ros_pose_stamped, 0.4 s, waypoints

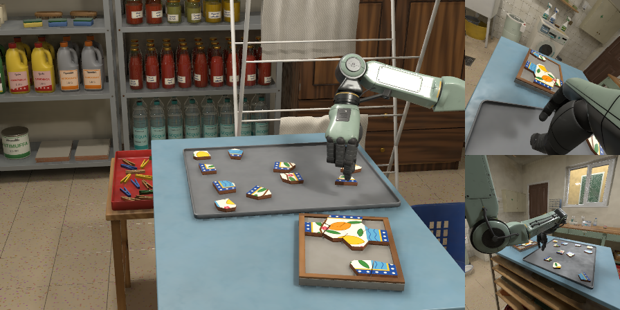R 402 229 74, -8 1 -100, -8 100 2, 14, tips 20 33 149, 20 80 150, 8 52 89, -14 48 80. Base. Camera 53 1732 758, 38 -84 -39, -91 -41 1
pose: {position: {x: 0.4023, y: 0.2289, z: 0.0742}, orientation: {x: 0.038, y: -0.998, z: -0.007, w: 0.041}}
gripper: {position: 0.0141}
thumb: {thumb_x: 0.0196, thumb_y: 0.0328, thumb_z: 0.1486}
index: {index_x: 0.0202, index_y: 0.0803, index_z: 0.1504}
middle: {middle_x: 0.0083, middle_y: 0.0518, middle_z: 0.0889}
ring: {ring_x: -0.0137, ring_y: 0.0485, ring_z: 0.0801}
base: {forward: 0.0000, left: 0.0000, turn_left: 0.000}

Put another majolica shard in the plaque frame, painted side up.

pose: {position: {x: 0.4268, y: 0.1587, z: 0.0580}, orientation: {x: 0.151, y: -0.988, z: 0.008, w: 0.044}}
gripper: {position: 0.0147}
thumb: {thumb_x: 0.0193, thumb_y: 0.0327, thumb_z: 0.1486}
index: {index_x: 0.0199, index_y: 0.0800, index_z: 0.1504}
middle: {middle_x: 0.0082, middle_y: 0.0518, middle_z: 0.0883}
ring: {ring_x: -0.0137, ring_y: 0.0486, ring_z: 0.0797}
